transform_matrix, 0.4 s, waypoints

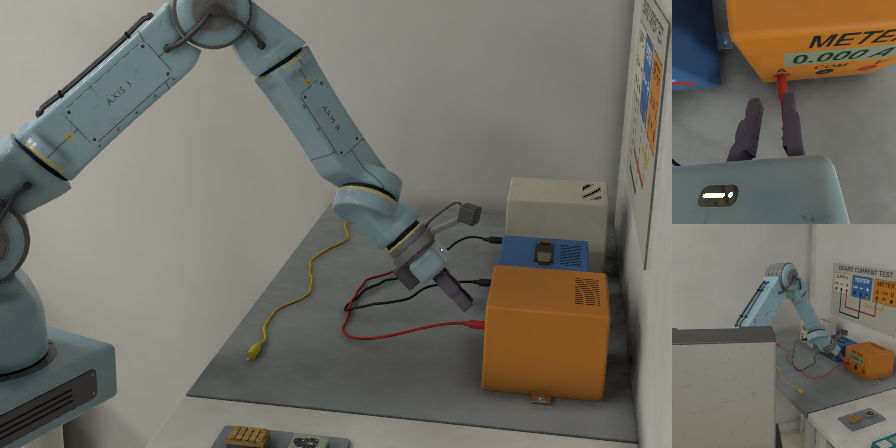R 442 -501 867, 17 -69 -70, -90 -39 17, 24. Base. Camera -850 -1083 1417, 82 50 -30, 52 -85 1
matrix: 0.395 -0.903 0.169 0.442 -0.603 -0.393 -0.695 -0.501 0.694 0.172 -0.699 0.867; gripper: 0.024
base: 0.000 0.000 0.000

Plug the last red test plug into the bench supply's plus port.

matrix: 0.608 -0.686 0.400 0.503 -0.464 -0.716 -0.522 -0.439 0.644 0.132 -0.754 0.898
base: 0.000 0.000 -0.001
